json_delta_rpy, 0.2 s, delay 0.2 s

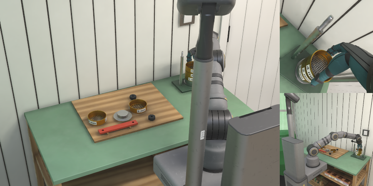R 634 -264 107, -1 -1 -100, 100 -3 -1, 76, tips 13 -10 103, 18 79 105, 3 79 105. Base. Camera -917 750 1096, 77 -36 -53, -43 -90 -1

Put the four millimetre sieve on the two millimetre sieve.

{"arm": {"position": {"x": 0.0, "y": 0.1, "z": -1.5}, "grip": 0.77, "thumb": {"thumb_x": 0.2, "thumb_y": -12.2, "thumb_z": -1.0}, "index": {"index_x": -0.2, "index_y": 8.7, "index_z": 1.0}, "middle": {"middle_x": -0.3, "middle_y": 4.7, "middle_z": 0.2}}}
